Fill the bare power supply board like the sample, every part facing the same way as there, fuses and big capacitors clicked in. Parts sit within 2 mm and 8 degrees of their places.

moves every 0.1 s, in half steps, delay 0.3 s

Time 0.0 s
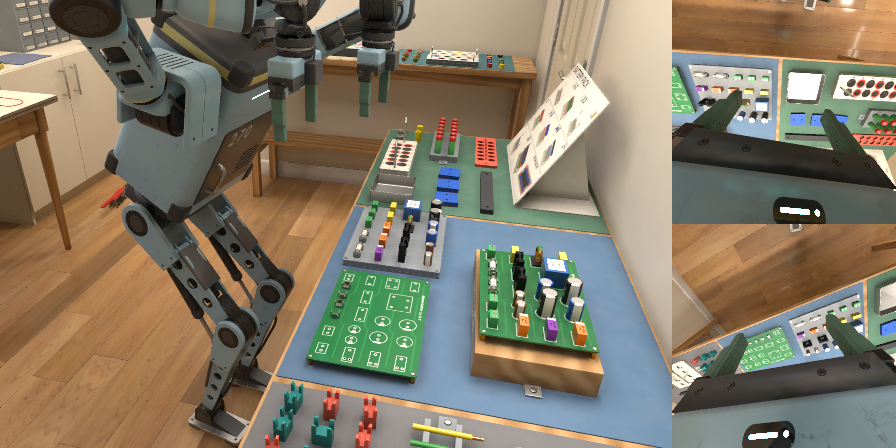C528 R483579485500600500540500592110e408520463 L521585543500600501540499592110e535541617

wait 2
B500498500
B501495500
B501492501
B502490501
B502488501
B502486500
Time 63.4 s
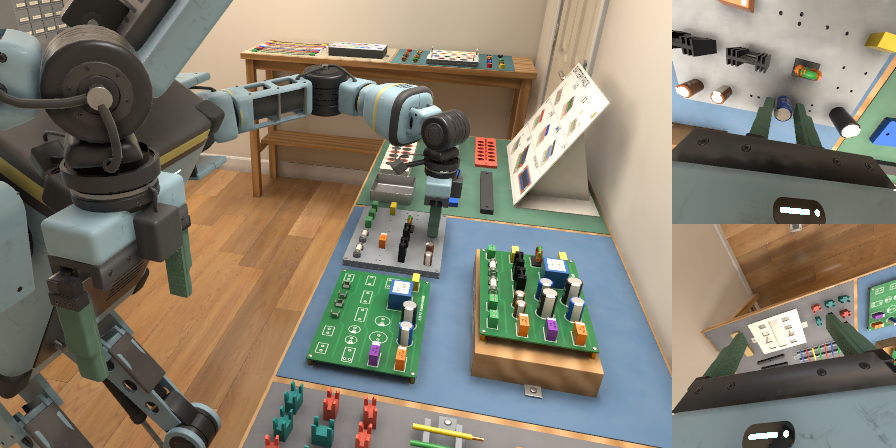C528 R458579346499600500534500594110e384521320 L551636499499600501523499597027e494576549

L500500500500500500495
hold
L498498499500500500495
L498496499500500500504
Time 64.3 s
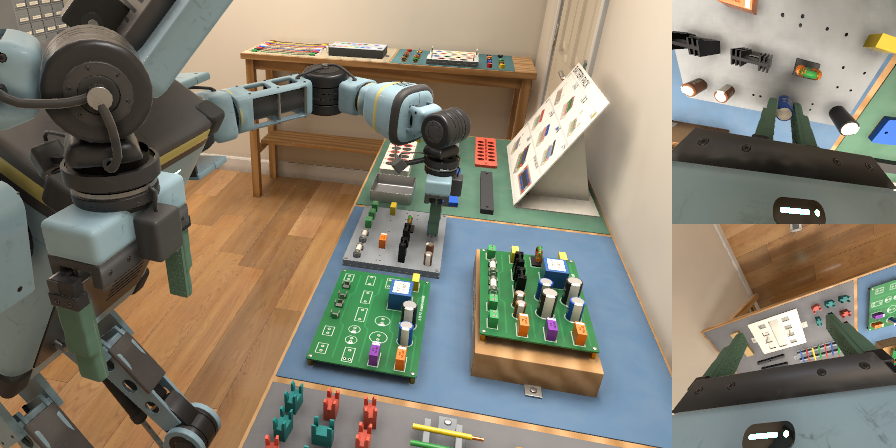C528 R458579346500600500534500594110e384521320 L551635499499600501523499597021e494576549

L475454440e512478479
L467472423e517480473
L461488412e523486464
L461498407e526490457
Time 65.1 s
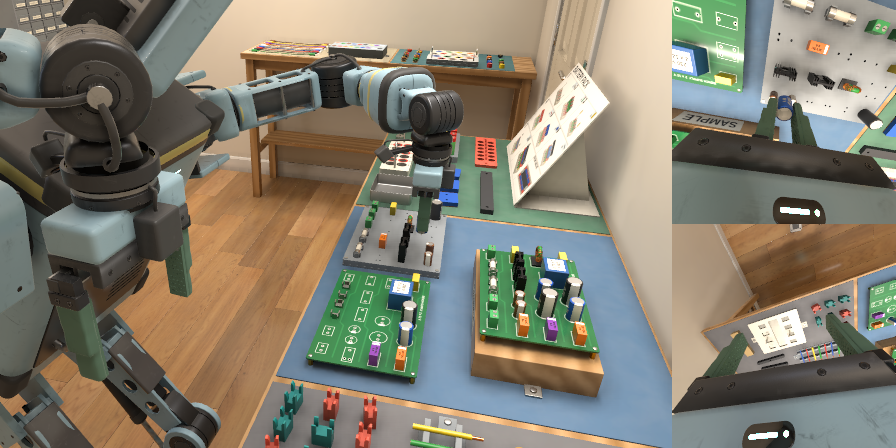C528 R458579346499600500534500594110e384521320 L539621471499600502523499597021e502569537

L461498407
L461502407
L461502407e519490425
L462508415e514494430
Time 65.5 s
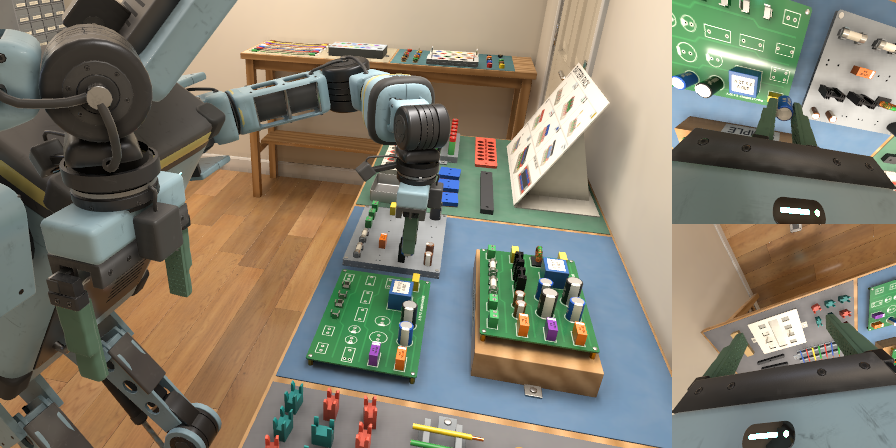C528 R458579346500600500534500594110e384522320 L530621450499600501523499597021e507567523

L466518425e511502437
L475532445e509512451
L488542468e505518474
L495542487e504520486
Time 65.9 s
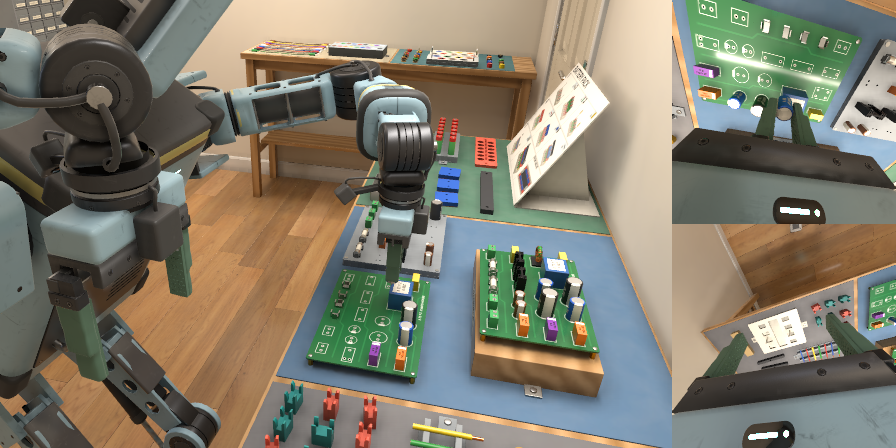C528 R458579345499600500534500594110e384521320 L522623432499600502523499597021e511566507

L498528495
L501514498
hold
hold
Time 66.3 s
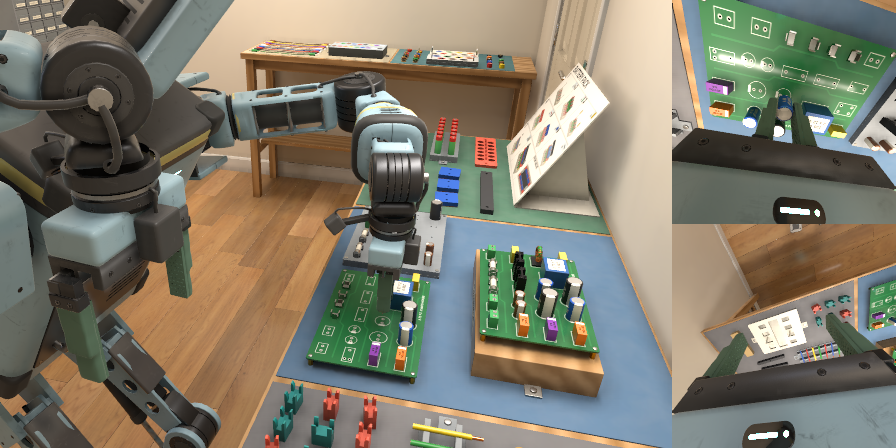C528 R458579346499600500534500594110e384521320 L520631427499600501523499597021e512570503

L499500502
hold
L500500500
hold
L501502498
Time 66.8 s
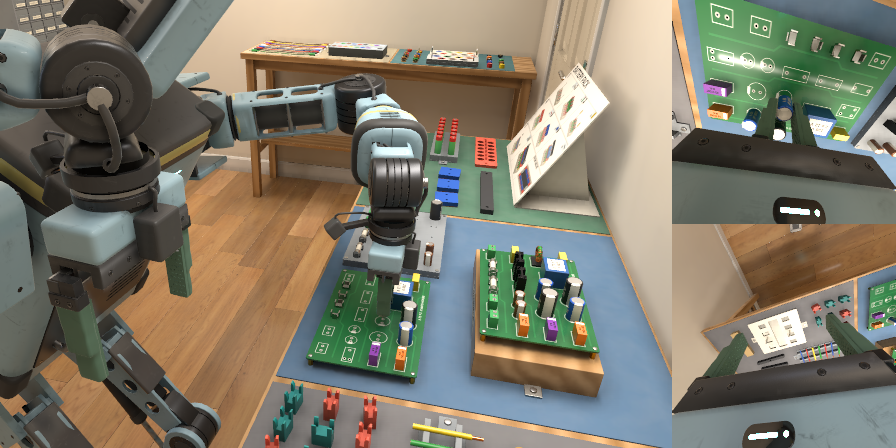C528 R458579346500600500534500594110e384521320 L520632427499600501523499597021e512570503

L501508498
L500512500
L500512500
L500512500
L500514500
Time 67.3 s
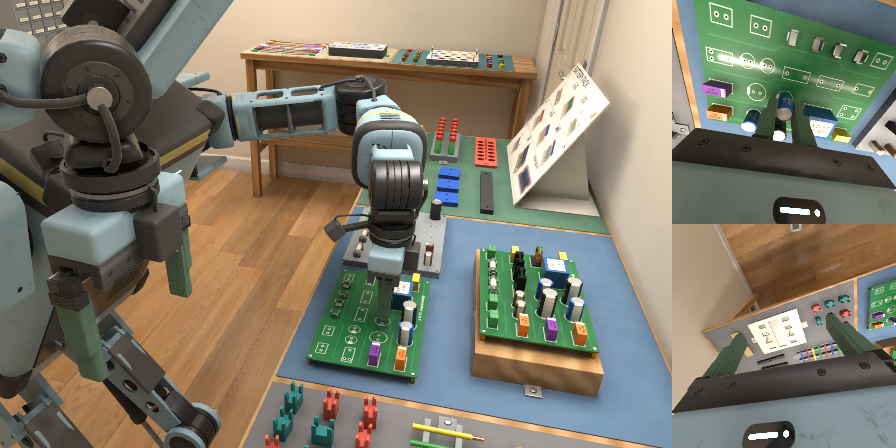C528 R458579346499600500534500594110e384521320 L520633427499600501523499597021e512571503

L500512500
hold
hold
hold
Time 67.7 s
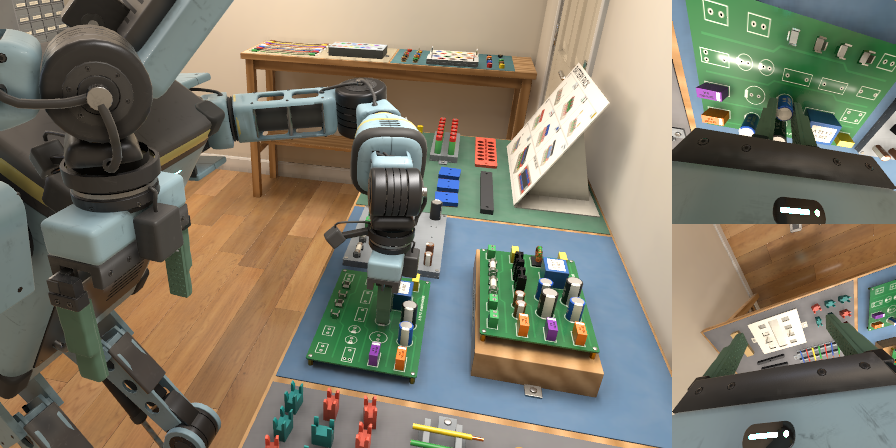C528 R458579346500600500534500594110e384521320 L520636427499600501523499597021e512573503

L500510500500500500490
L500514500
L500522500
L500530500
L500530500
L500528500
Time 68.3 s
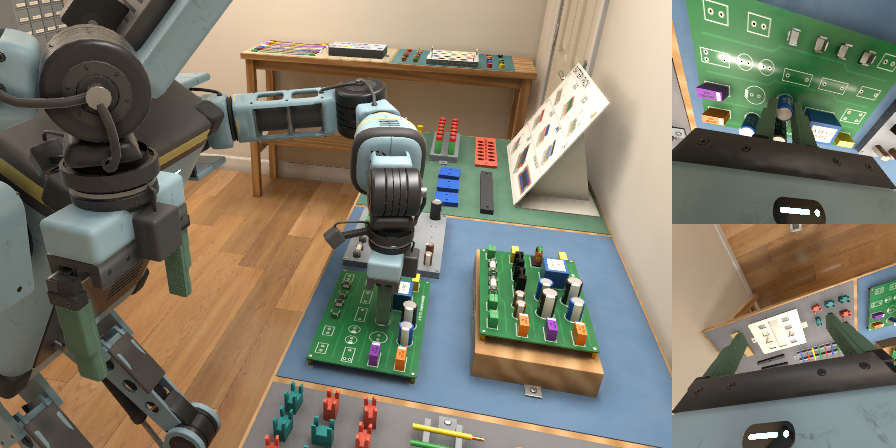C528 R457579346500600500534500594110e384521320 L520636427500600501523499597020e512573503

L500518500
L500506500
L500500500
L500494500
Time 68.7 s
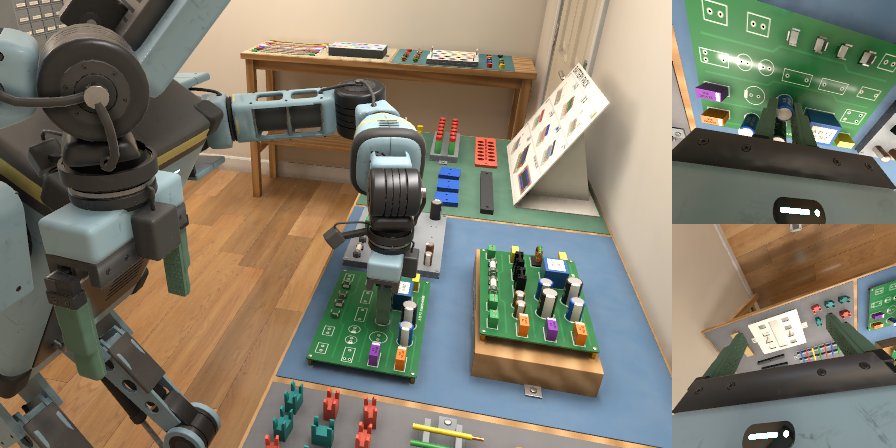C528 R457579346500600500534500594110e384521320 L520636427500600501523499597020e512573503

hold
hold
L501494498500500500510
L500494500500500500507
hold
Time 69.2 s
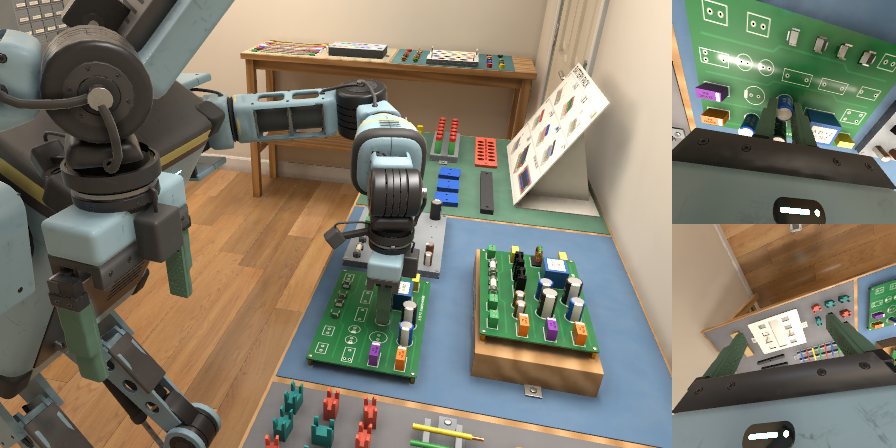C528 R458579346499600500534500594110e384521320 L520636427499600501523499597020e512573503

hold
L500494500
L500484500e498482499
L500468500e497478501
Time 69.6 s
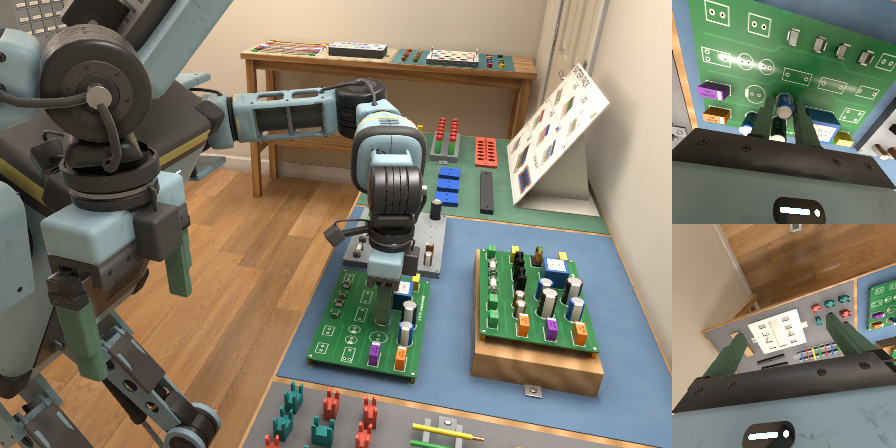C528 R458579346500600500534500594110e384521320 L520635427499600501523499597027e512573503

L501450503e497476507
L504452520e494478517
L510466540
L516484562500500500510
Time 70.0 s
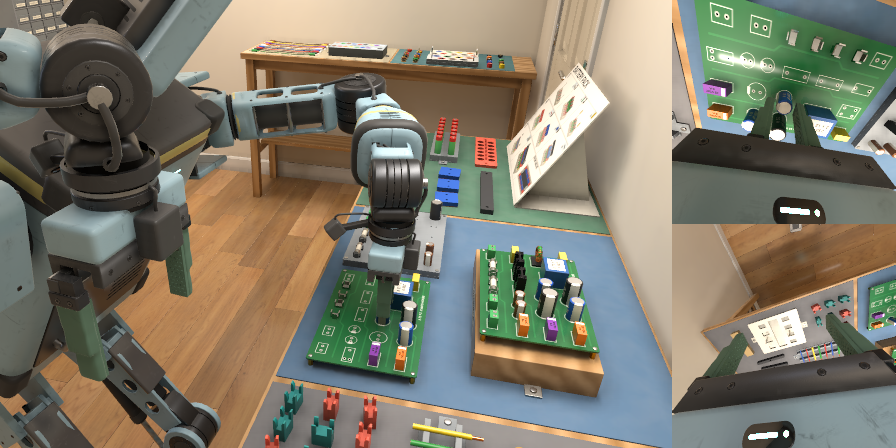C528 R458579346500600500534500594110e384521320 L520630427499600501523499597027e512569503

L520496582
L523500594
L523502598e474504585
L525502599e471500579
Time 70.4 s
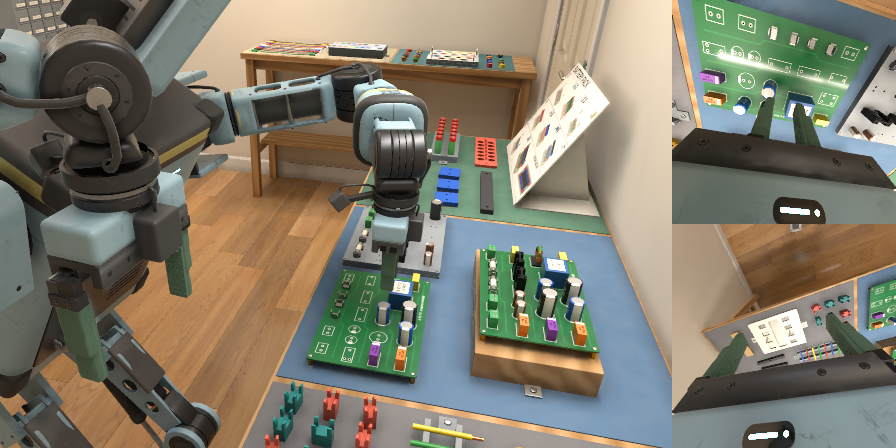C528 R458579346500600500534500594110e384521320 L522623435499600501523499597028e510567511

L526500598
L526500598
L525500599
L523502598
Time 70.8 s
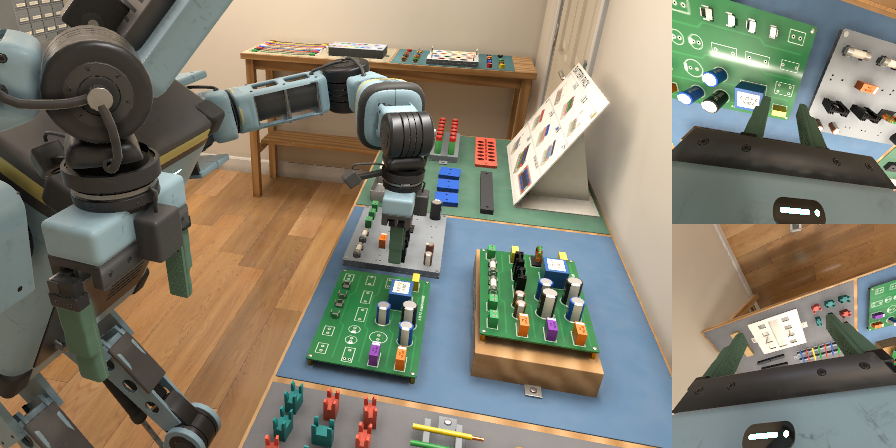C528 R458579346500600500534500594110e384521320 L528624459499600500523500597037e503569534

L524502597
L526502598e459508552
L526502598e459504547
L522502587
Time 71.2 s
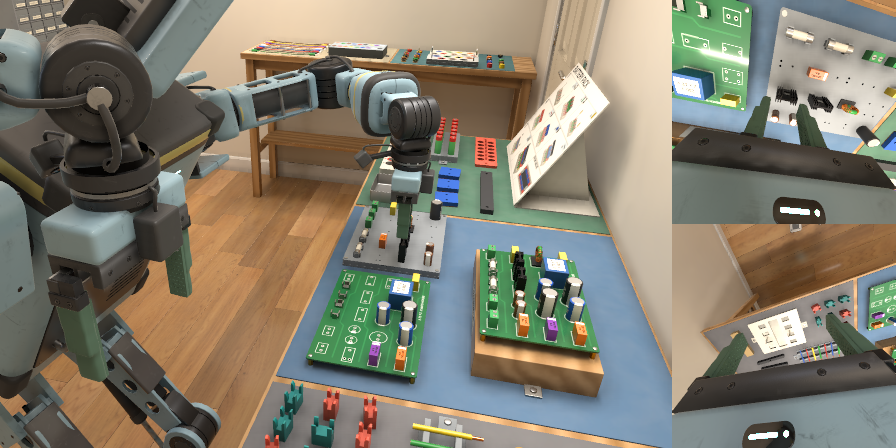C528 R458579346500600500534500594110e384521320 L533624478499600500523500597037e497571546

L517504569
L512514547
L507528523
L503540508
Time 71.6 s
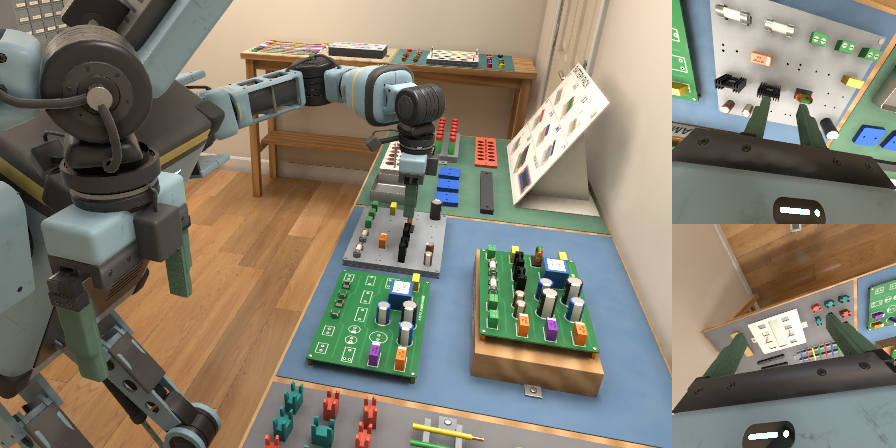C528 R458579346500600500534500594110e384521320 L539624501499600500523500597037e486574558

L501548503
L500542500
L500530500
L501516498
